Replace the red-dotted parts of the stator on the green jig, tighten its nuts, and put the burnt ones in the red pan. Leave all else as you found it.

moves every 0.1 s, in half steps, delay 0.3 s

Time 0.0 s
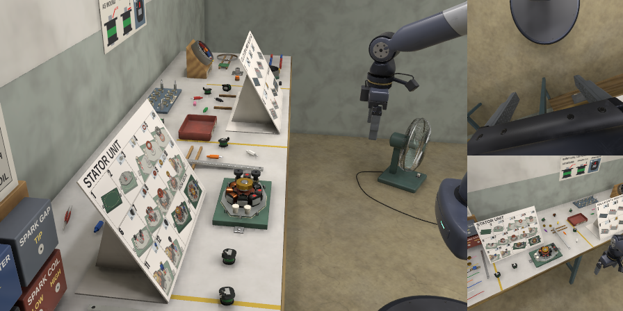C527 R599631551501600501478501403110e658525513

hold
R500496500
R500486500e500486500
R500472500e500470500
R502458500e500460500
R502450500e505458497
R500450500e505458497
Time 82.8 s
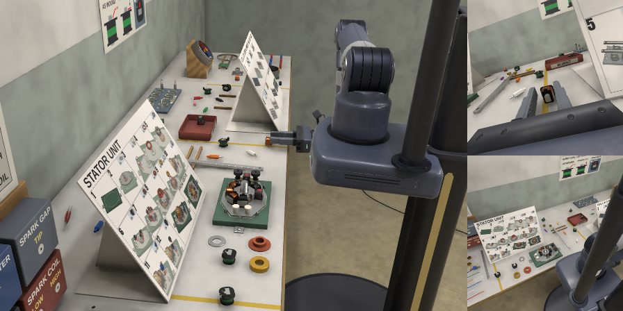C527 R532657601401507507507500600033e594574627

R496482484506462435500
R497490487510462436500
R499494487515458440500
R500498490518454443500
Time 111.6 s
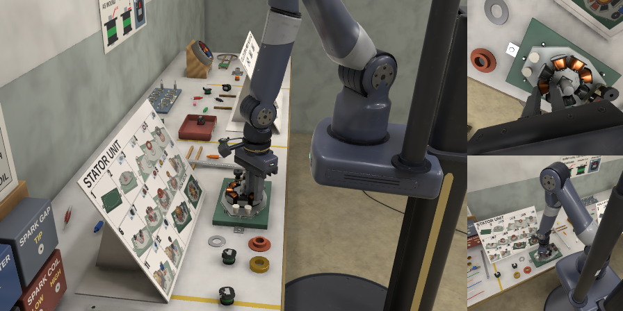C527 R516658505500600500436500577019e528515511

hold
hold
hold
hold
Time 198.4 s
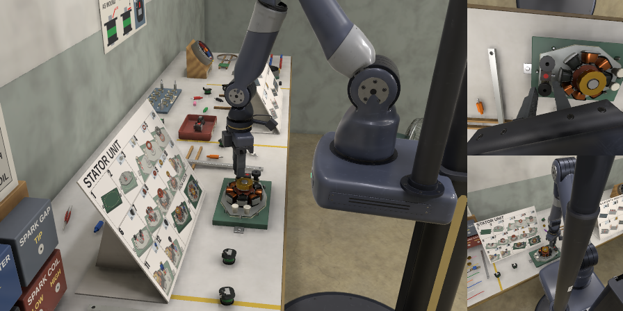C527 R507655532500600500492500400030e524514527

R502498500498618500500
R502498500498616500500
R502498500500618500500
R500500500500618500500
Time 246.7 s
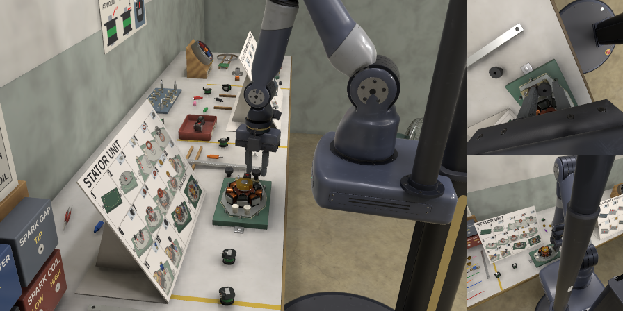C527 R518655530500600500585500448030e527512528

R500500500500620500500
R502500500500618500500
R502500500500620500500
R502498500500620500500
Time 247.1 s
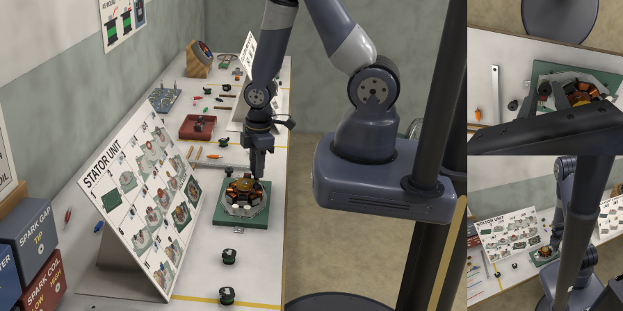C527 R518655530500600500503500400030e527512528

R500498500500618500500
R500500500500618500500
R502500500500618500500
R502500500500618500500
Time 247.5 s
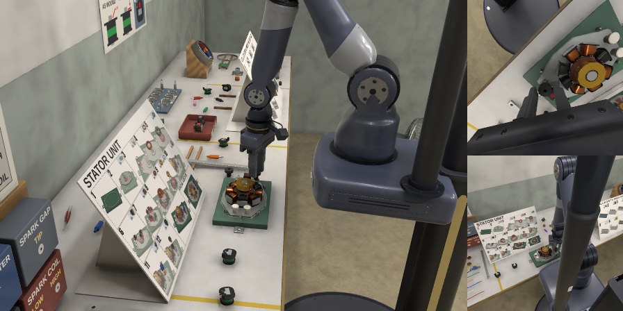C527 R518655530500600500423500436030e527512528

R502498500500618502500
R500498500500616500500
R500500500500618500500
R500500500500620500500
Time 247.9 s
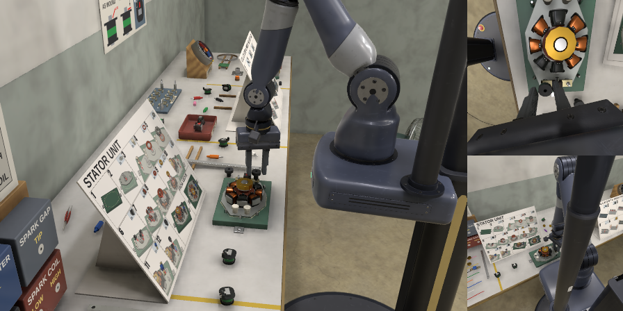C527 R518655530500600500402500520030e527512528

R502500500500616500500
R502500500500616500500
R502500500500610500500
R502498500500568500500
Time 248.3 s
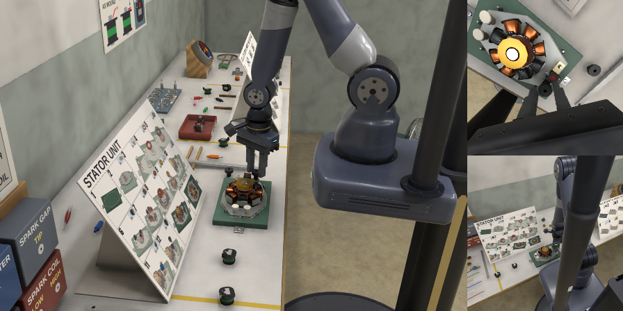C527 R518655530500600500454500589030e527512528

hold
hold
hold
R500500500500452500490
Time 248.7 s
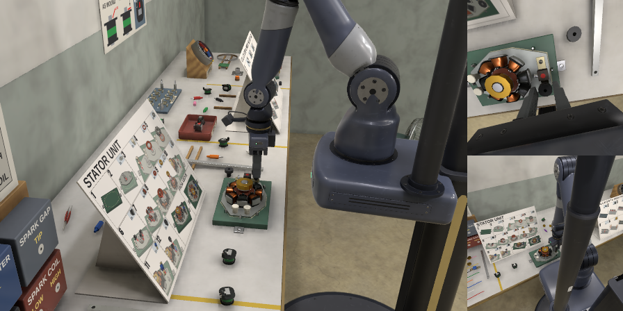C527 R518655530500600500505500600030e527512528

R500500500500406500500
R502500500500388500500
R502500500500386500500
R502500500500388500500
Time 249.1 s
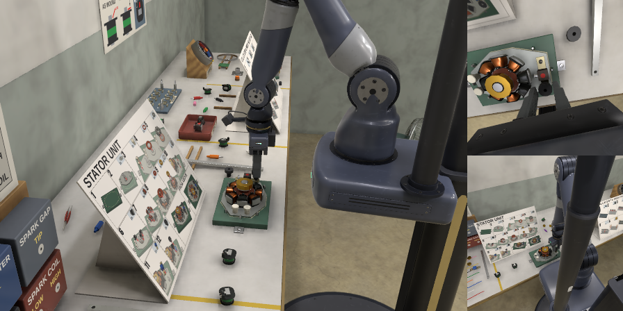C527 R518655530500600500482500598025e527512528

R502500500500386500500
R502500500500386502500
R502500500500386502500
R502500500500388500500
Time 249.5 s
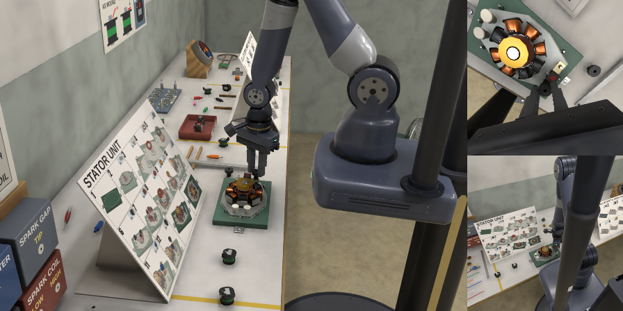C527 R518655530500600500414500551025e527512528

R502500500500388500500
R502500500500386500500
R502500500500388500500
R500500500500388500500
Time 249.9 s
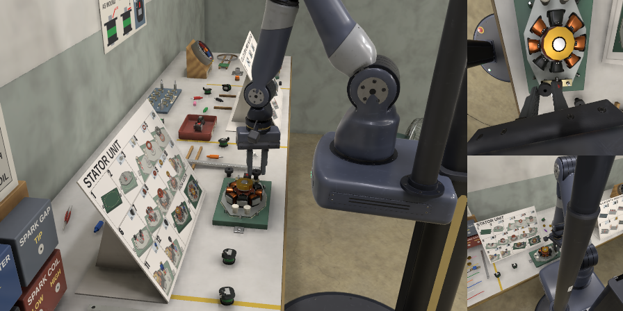C527 R518655530500600500405500468025e527512528

R500500500500386500500
R500500500500388502500
R500500500500390502500
R500500500500386500500
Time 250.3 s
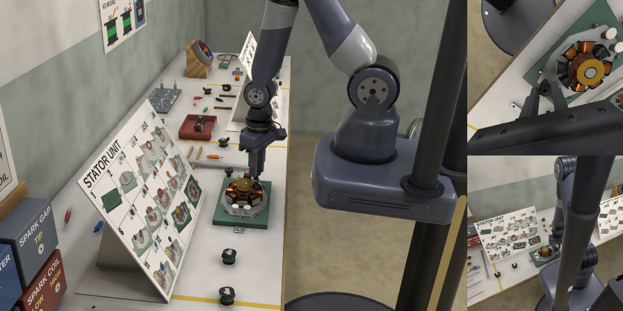C527 R518655530501600500473500404025e527512528

R502500500500386500500
R502500500500386500500
R502500500500394500500
R500500500500436500500
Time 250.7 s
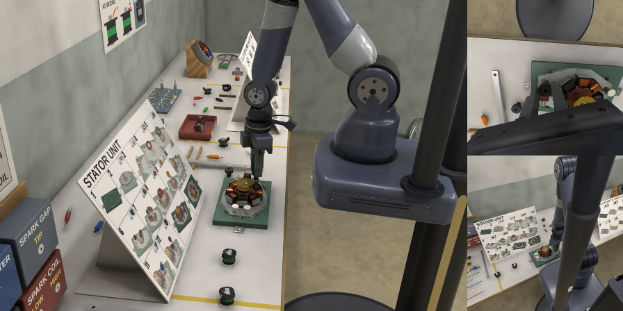C527 R518655530500600500544500410025e527512528

R500500500500476500500
hold
hold
R502498500
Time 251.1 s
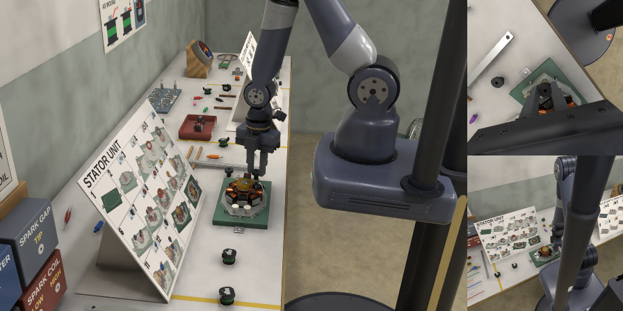C527 R518655530501600500588500453025e527512528

R502496500
R502494500
R500494500
R500494500
hold
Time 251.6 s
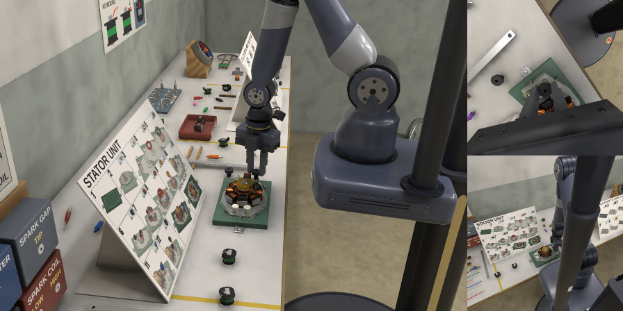C527 R518654530501600500588500452025e527511527

hold
hold
R502492500
R501482502
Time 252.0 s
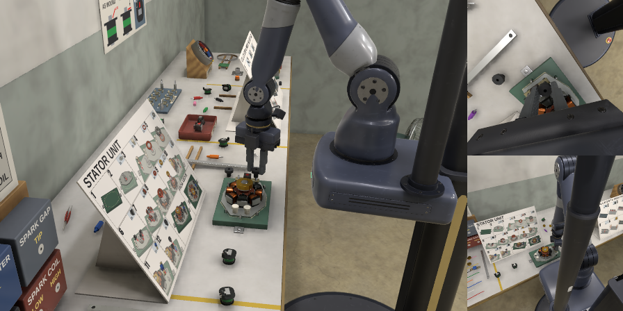C527 R518653530501600500588500452025e528510527

R503464505
R509452515
R520456542
R532472570
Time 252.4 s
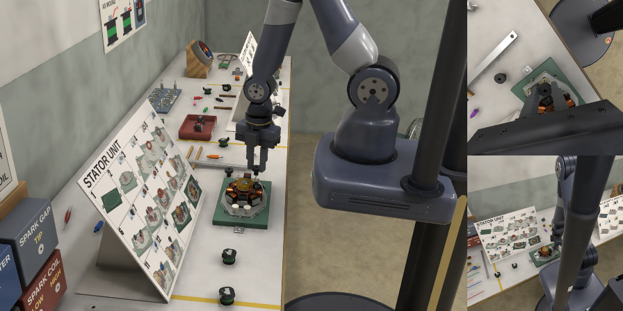C527 R519648531500600500588500452025e533507526

R535508575500500500500
R528546561
R517572539
R508580518
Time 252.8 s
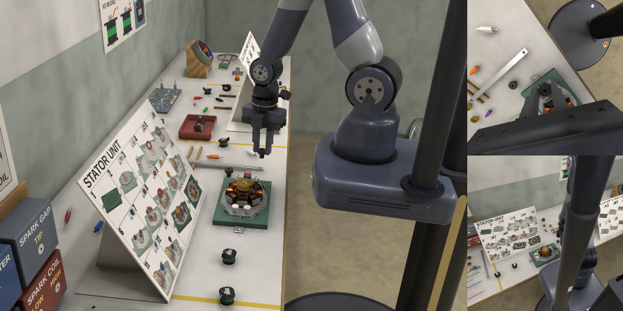C527 R524644542500600499588500452025e542503533

R503566505
R501548502
R500532500
R500520500
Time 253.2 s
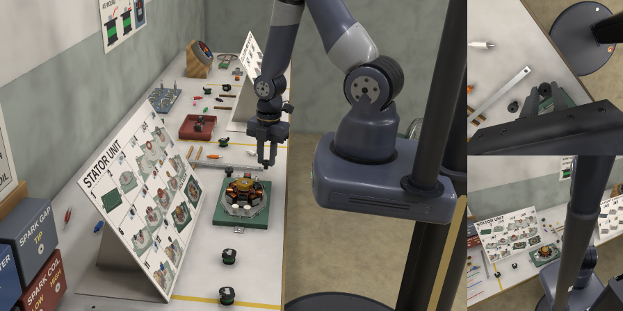C527 R526661548500600500588499452025e530516546

R502508499
R502502500
hold
hold
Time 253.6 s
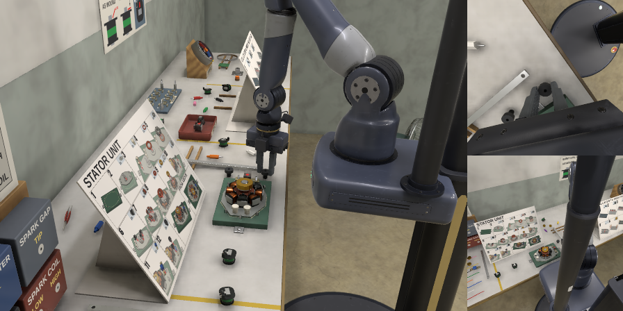C527 R526664548500600500588500452025e526521548

R500500500
hold
hold
hold
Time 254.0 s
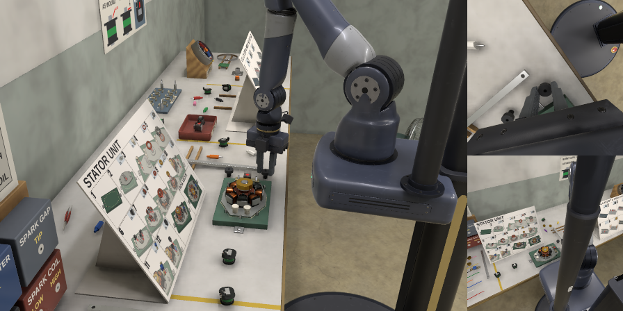C527 R526664548500600500588500452025e526521548

R502500500500500500514
R502500500500500500509
hold
hold
hold
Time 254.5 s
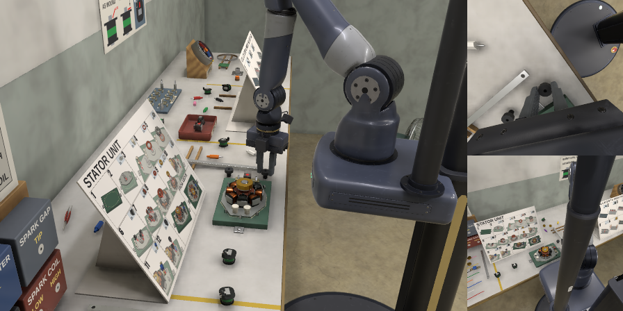C527 R526664548500600500588500452032e526521548

hold
R500478500500498500500
R500454498500494500500
R500436494500486502500
R493426488500480502495
R480432472500476500500
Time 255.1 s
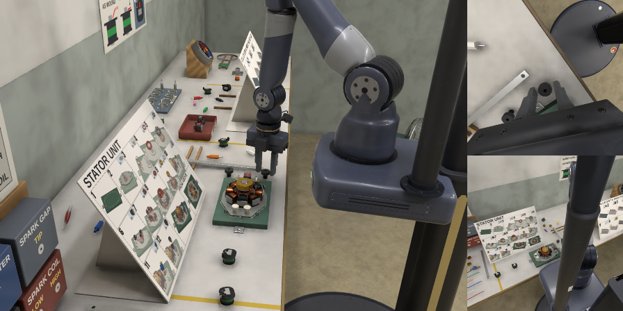C527 R526660548500600500589500454034e529516546

R466444454500472500500
R451472440500472500500
R446500435500476500500
R457526448500480500500
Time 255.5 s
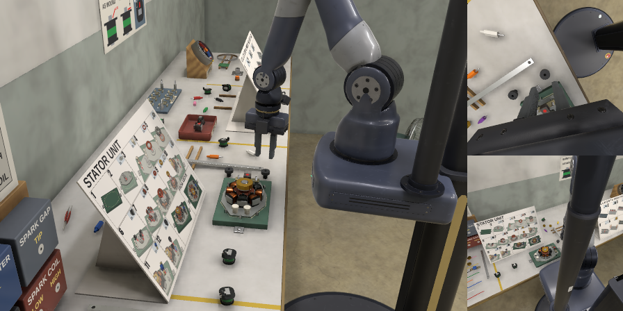C527 R522645542500600500596500471029e540504533

R477542469498484500500
R491544487498490500500
R497534497
R500520500
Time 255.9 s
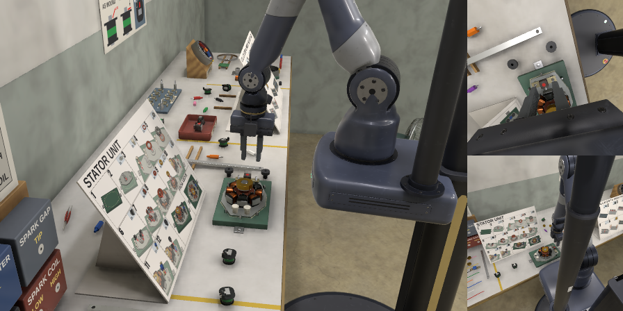C527 R513650531500600500599500487029e531508526

hold
hold
hold
R501506502
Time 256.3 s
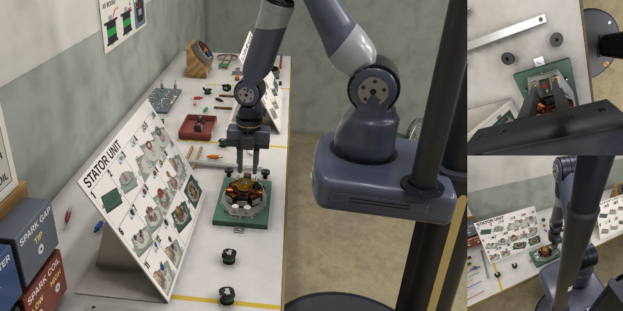C527 R512654530500600500599500488029e526512527

R501512502500500502500
R501514502
R502510500
R502506500
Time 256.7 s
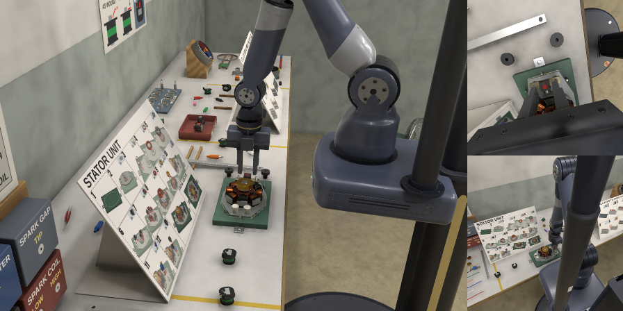C527 R512656531500600500599500488029e525513528

hold
hold
R502500500500500500488
hold
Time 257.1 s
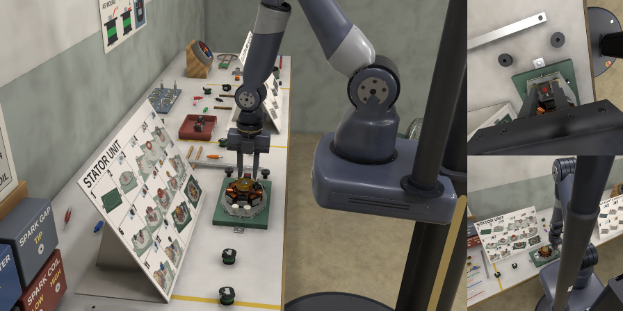C527 R512657531500600500599500488029e524514528

hold
R500500500
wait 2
R502478500
R499456504
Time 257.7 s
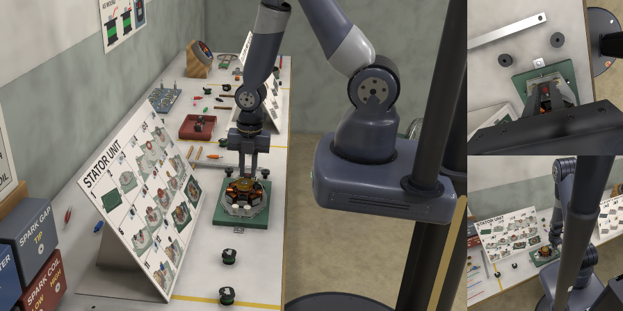C527 R512657531500600500599500488019e524514528

R492444523
R481444543
R472456563
R467472574
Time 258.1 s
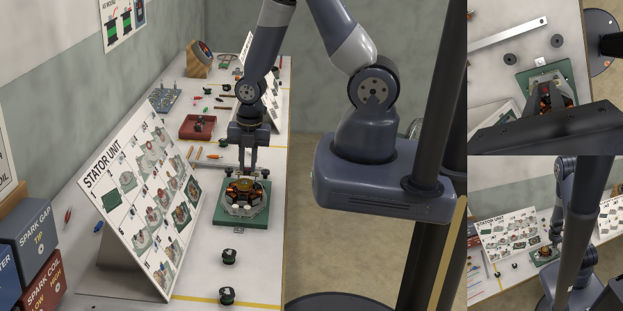C527 R511648534500600500599500488019e531508527

R460484585
R457492588
R456496592
R455496598
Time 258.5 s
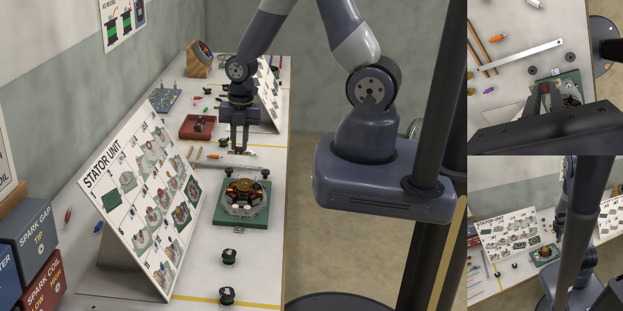C527 R504643548500600500599500488019e536507533

R455498598
R455498596
R456498594
R456498592
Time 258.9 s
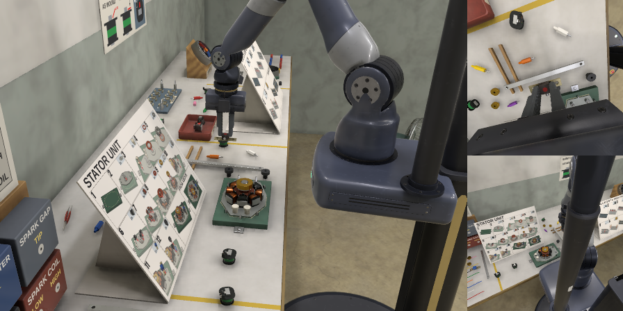C527 R494642569500600499599500488019e533513544

R456498594501498502500
R455500596
R457504590
R458508586
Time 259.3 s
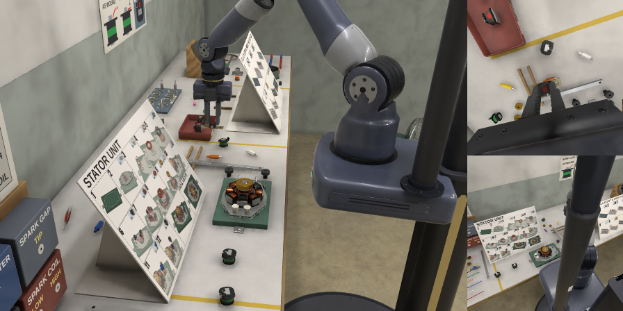C527 R484642590500600500599500489019e529521554

R464516580
R468526570
R478534548
R487536526
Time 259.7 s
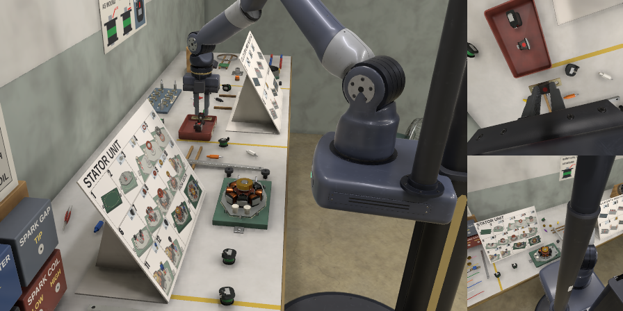C527 R474645609500600500599500489019e525535564

R496522509
R500506502
hold
hold
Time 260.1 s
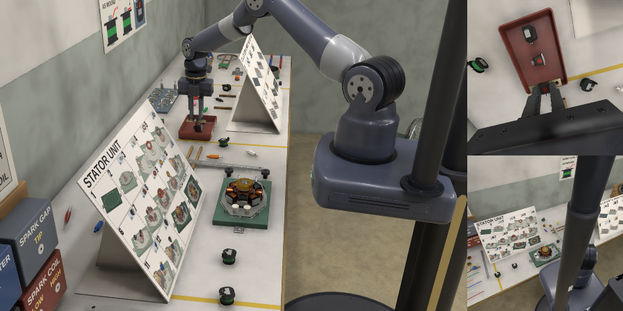C527 R471652617500600500599500489019e522545568

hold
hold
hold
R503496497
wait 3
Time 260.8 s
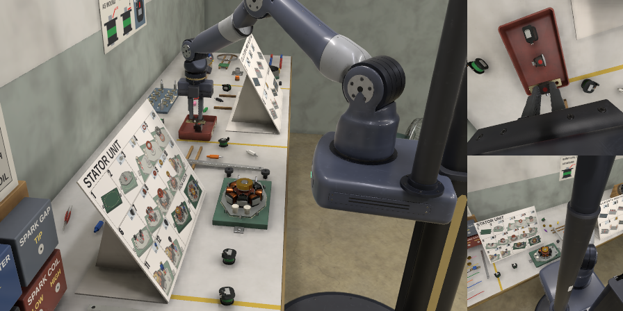C527 R471652617499600500599501489019e522545568

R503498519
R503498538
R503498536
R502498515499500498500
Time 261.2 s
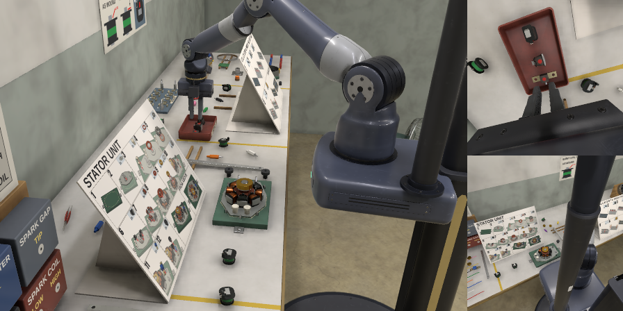C527 R471652618499600500599501489017e522545569

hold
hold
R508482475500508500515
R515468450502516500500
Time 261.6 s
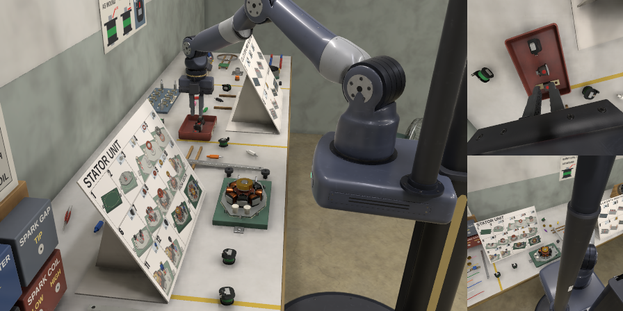C527 R471652623501600499599499489017e522549571

R518470430501518502500
R520484419500520500500
R524492405500522500500
R526494395500522500500
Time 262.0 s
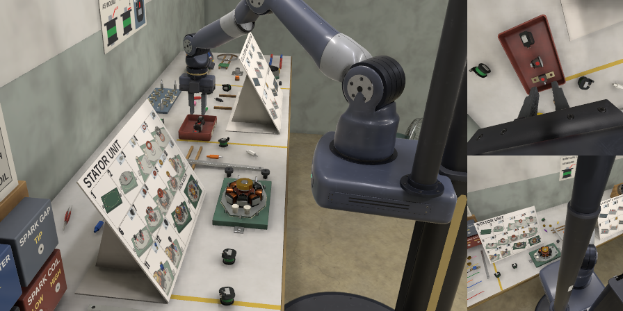C527 R474647611500600500598501478032e524539566

R529496386498522500500
R531498376498524500500
R532500372500526500500
R533500370500526500500
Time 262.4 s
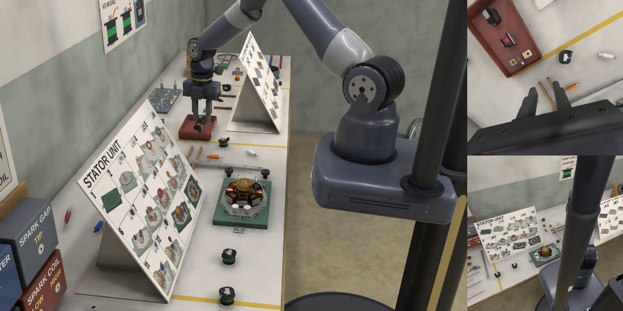C527 R479646591500600500593501463032e526526555

R532500374498526500500
R534500372498526500500
R533500370498526500500
R530498371498526500500
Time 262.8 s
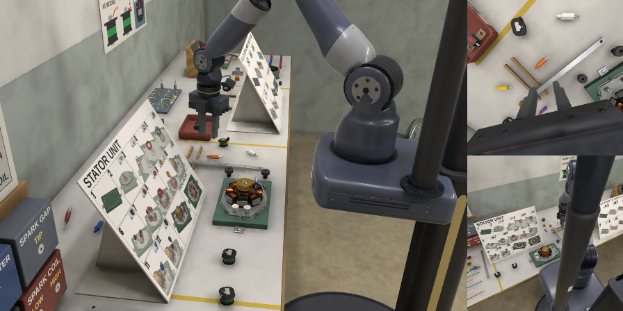C527 R486646563499600501584501446032e527516541

R524500370498526500500
R520500369498526500500
R512500371498526500500
R506500368498526500500
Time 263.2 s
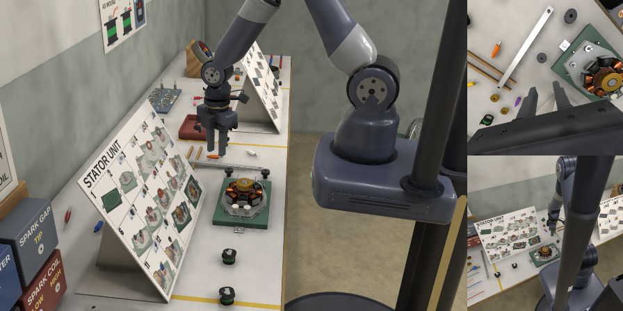C527 R492646531499600501570501429032e528510525

R498498370498526500500
R492498368498526500500
R484500366498526500500
R477498370498526500500
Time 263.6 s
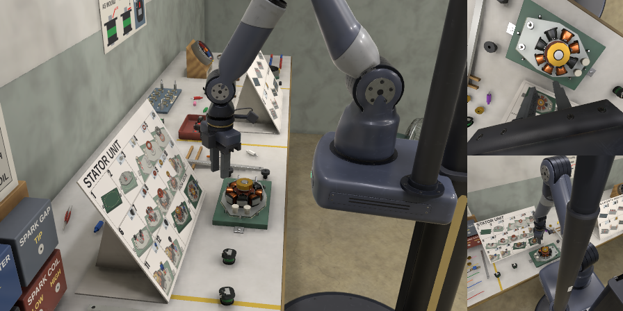C527 R493646502500600501554501416032e527509508

R471498371498526500500
R466498374498526500500
R463498375496526499500
R462498371498526500500
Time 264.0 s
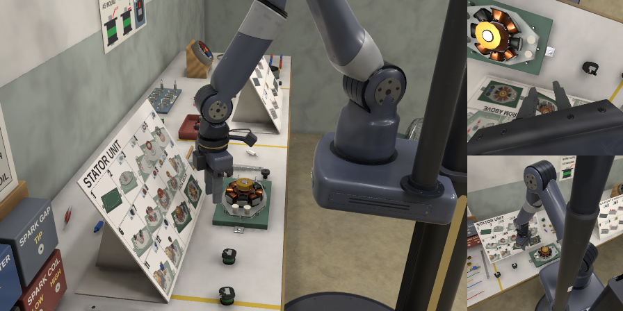C527 R488646474500600501536501407032e527512491

R464498373498524500500
R464498373498524501500
R465498378498526501500
R465498376498526500500
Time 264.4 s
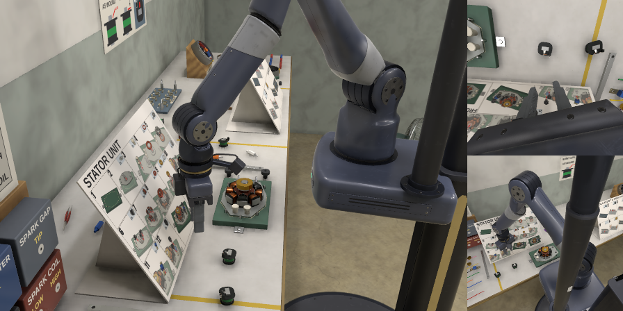C527 R480646446500600501518501402032e525520476

R467502385498524500500
R469506393498522500500
R472512406498522501500
R477522420500522502500
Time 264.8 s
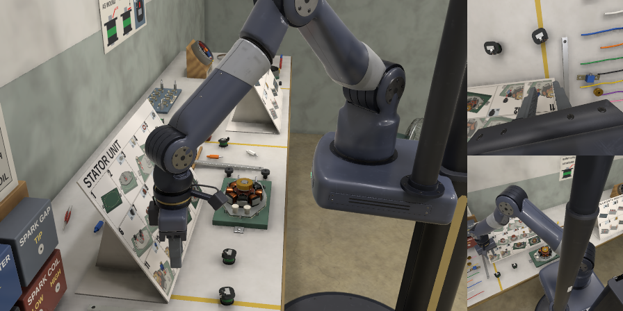C527 R473646423500600501501501400032e523531463

R480536431500522500500
R484550442498522500500
R490554465498518501500
R496548484500512502500
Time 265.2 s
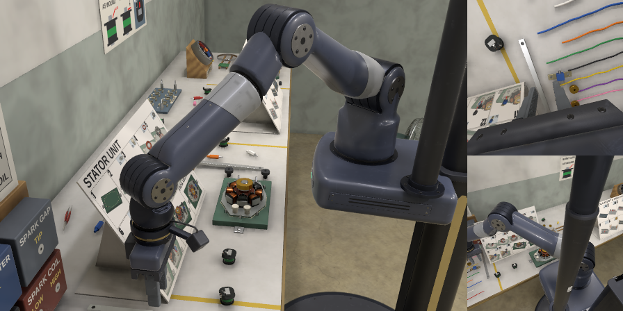C527 R467653402501600501481501402032e520548453

R499526496500506502500
R500508500
hold
hold
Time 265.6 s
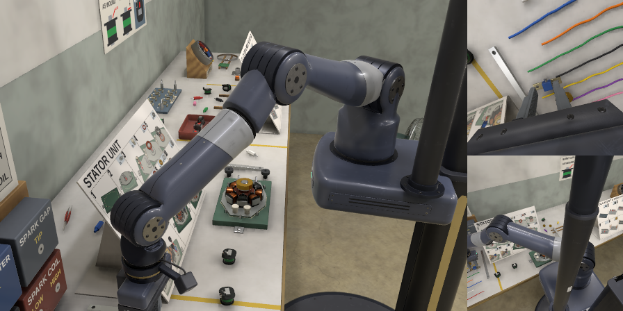C527 R466662398500600501474501404032e518559449

hold
hold
R501498504
hold
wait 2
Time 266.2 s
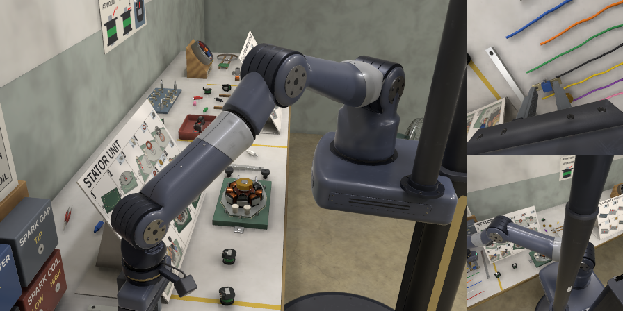C527 R466662399500600500474500404032e518559450

R496508501498496500500
R492520500498494500500
R494524500500496498500
R498518501
R500510502
